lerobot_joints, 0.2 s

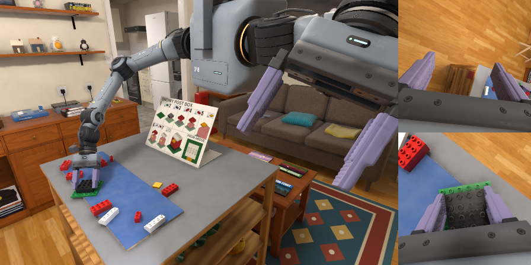R joints 68 47 -111 82 -18 10 -120, 535 -200 38, 27 57 -78, 90 -43 0, 63. L joints 77 125 -57 130 -65 15 -44, 326 531 451, 60 -3 -80, 38 -87 32, 94. Torso joints 749. Base. Camera 508 658 551, -46 -80 -38, -86 51 -2
{"right_j1.pos": 67.9, "right_j2.pos": 47.3, "right_j3.pos": -111.2, "right_j4.pos": 82.4, "right_j5.pos": -17.7, "right_j6.pos": 10.1, "right_j7.pos": -120.2, "right_grip.pos": 67, "left_j1.pos": 77.2, "left_j2.pos": 124.8, "left_j3.pos": -56.7, "left_j4.pos": 130.3, "left_j5.pos": -65.0, "left_j6.pos": 14.7, "left_j7.pos": -43.7, "left_grip.pos": 100, "t1.pos": 748.7, "forward.pos": 0.0, "left.pos": 0.0, "turn_left.pos": 0.0}

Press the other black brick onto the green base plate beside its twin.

{"right_j1.pos": 68.2, "right_j2.pos": 47.2, "right_j3.pos": -111.1, "right_j4.pos": 82.4, "right_j5.pos": -18.4, "right_j6.pos": 9.9, "right_j7.pos": -120.1, "right_grip.pos": 80, "left_j1.pos": 77.2, "left_j2.pos": 124.7, "left_j3.pos": -56.4, "left_j4.pos": 130.2, "left_j5.pos": -65.2, "left_j6.pos": 14.9, "left_j7.pos": -43.6, "left_grip.pos": 100, "t1.pos": 748.0, "forward.pos": -0.1, "left.pos": 0.0, "turn_left.pos": 0.0}
